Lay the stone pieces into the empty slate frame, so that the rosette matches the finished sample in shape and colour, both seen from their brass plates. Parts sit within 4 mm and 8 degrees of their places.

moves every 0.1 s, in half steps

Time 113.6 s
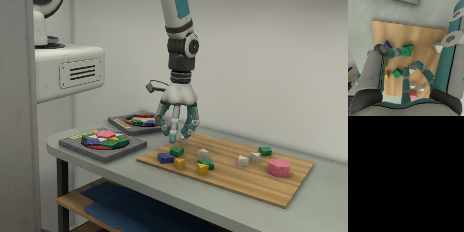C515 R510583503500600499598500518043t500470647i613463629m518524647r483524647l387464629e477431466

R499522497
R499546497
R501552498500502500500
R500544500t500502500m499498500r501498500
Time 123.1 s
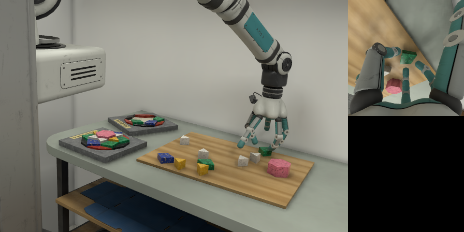C515 R580593516500600500583500444048t500468646i613464629m519526646r481526646l388463629e507479466

R499514497
R498504499t500504500m497496500r503497500
Rt500504500m497496500r502496500
Rt500504500m497496500r502496500
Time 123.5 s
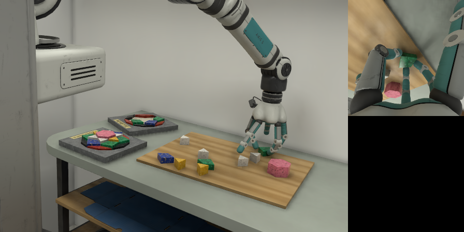C515 R580596515500600500583500444038t500473646i613464629m516522647r484522646l388463629e507481466

Rt500499500m500499500r501498500
Rt500504498i499500501m498497498r502497498l501501501
Rt500509495i495502505m495493496r505494496l505502505
R498494499t500514494i494502505m493491495r507491495l506502505
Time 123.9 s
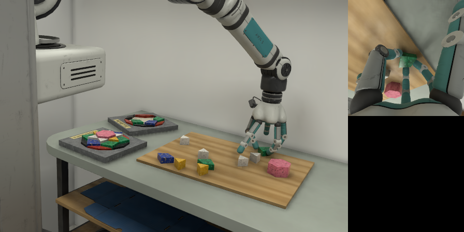C515 R580596515500600500583500444036t500474646i611464631m515521646r485521646l390464631e507481466

R499480497500496500500i494502505l506502505
R494464500500492500500t500512495i494502505m493491495l506502505
R474452511500488500500i494502505l506502505
R448448527500486500500i494502505m494490495l506502504
